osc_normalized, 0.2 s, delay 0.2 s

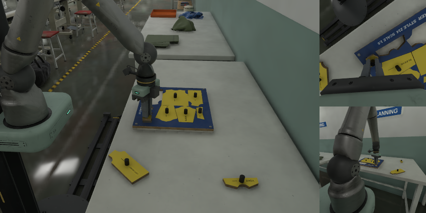R 481 29 49, 0 0 -100, 46 89 0, 12. Base. Camera 585 -787 541, -6 87 -49, 100 7 0

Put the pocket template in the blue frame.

[0.005, -0.004, -0.019, 0.000, 0.000, 0.000, 0.99, 0.000, 0.000, 0.000]
